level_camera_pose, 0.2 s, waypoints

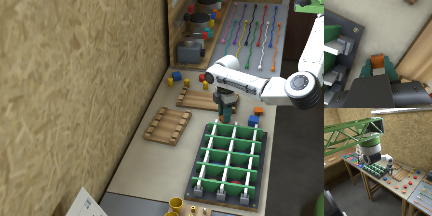R 201 1056 1394, 0 100 0, -33 0 94, 31. Base. Camera 1081, -3 59 81, 100 4 0
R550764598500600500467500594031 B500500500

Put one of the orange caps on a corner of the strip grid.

R550759597500600500468500595000
